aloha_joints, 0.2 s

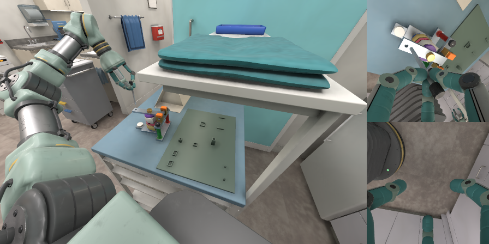R joints 84 103 -78 139 -122 115 -90, 233 -439 57, 0 0 -100, -3 -100 0, 70, tips 0 -43 147, 38 22 147, -37 21 147. L joints 132 79 -104 72 -119 140 -58, 399 546 240, 19 -40 -90, 97 -5 22, 6, tips 0 11 146, 9 -5 145, -10 -6 145. Torso joints 307. Base. Head 34 40. Camera 93 49 482, 63 43 -65, 56 -83 0
[2.309, 1.385, -1.812, 1.248, -2.083, 2.445, -1.008, 0.04, 0.000, 0.011, 0.146, 0.009, -0.005, 0.145, -0.010, -0.006, 0.145, 1.475, 1.790, -1.358, 2.417, -2.133, 2.003, -1.568, 0.50, 0.000, -0.043, 0.147, 0.038, 0.022, 0.147, -0.037, 0.021, 0.147, 0.307, 0.000, 0.000, 0.000, 0.599, 0.699]

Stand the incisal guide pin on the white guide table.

[2.287, 1.437, -1.799, 1.277, -2.054, 2.414, -0.978, 0.00, 0.000, 0.009, 0.144, 0.007, -0.005, 0.145, -0.008, -0.003, 0.144, 1.474, 1.788, -1.358, 2.416, -2.134, 2.003, -1.568, 0.50, 0.000, -0.043, 0.147, 0.037, 0.022, 0.146, -0.037, 0.022, 0.147, 0.307, 0.000, 0.000, 0.000, 0.598, 0.699]
